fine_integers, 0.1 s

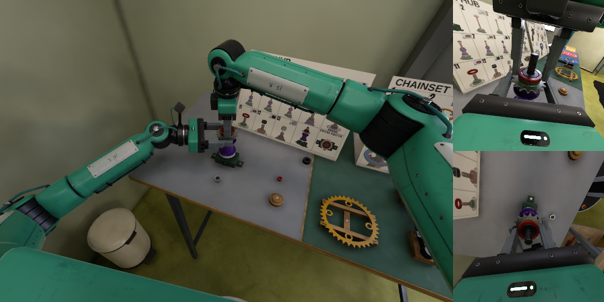R 599 112 153, -1 -1 -100, -98 -20 1, 44. L 599 113 126, 31 -94 -10, -95 -32 1, 67. Base. Camera 134 18 559, 67 14 -73, 20 -98 0
59916,11233,15305,24275,-19781,-31,4433,59883,11294,12616,15329,-10937,13728,6716,0,0,0

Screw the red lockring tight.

59967,11230,15300,22920,-21318,-42,3495,59916,11322,12612,15429,-10855,13807,5783,-2,10,0
